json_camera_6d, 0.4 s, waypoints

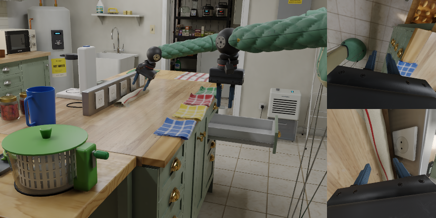R -141 -136 1883, -43 82 38, -85 -51 14, 64. L 209 -18 1104, -2 96 28, -94 -11 32, 28. Base. Camera 1400, 2 -96 -28
{"right": {"position": [-0.141, -0.136, 1.883], "rotation": [-0.311, 0.263, -0.913, -0.846, -0.514, 0.140], "gripper": 0.064}, "left": {"position": [0.209, -0.018, 1.104], "rotation": [-0.338, 0.259, -0.905, -0.941, -0.115, 0.319], "gripper": 0.028}, "base": [0.000, 0.000, 0.000]}

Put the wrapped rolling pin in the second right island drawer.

{"right": {"position": [-0.153, -0.125, 1.890], "rotation": [-0.311, 0.264, -0.913, -0.846, -0.514, 0.140], "gripper": 0.064}, "left": {"position": [0.208, -0.017, 1.103], "rotation": [-0.338, 0.259, -0.905, -0.941, -0.114, 0.319], "gripper": 0.028}, "base": [0.000, 0.000, 0.000]}
